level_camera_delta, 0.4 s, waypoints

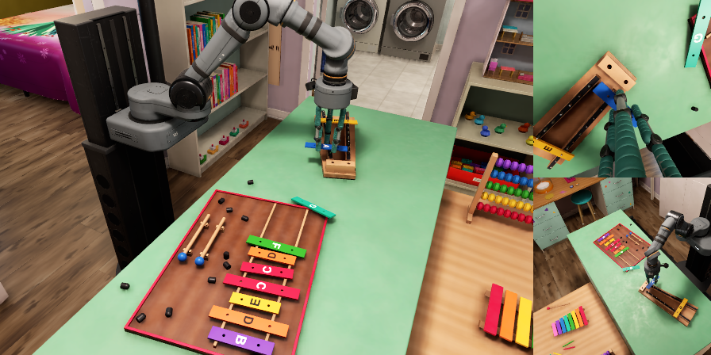R 190 584 992, 0 100 0, -17 0 -99, 37. Base. Camera 665, 1 58 81, 100 -2 0

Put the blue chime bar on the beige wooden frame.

R540490590500500499493
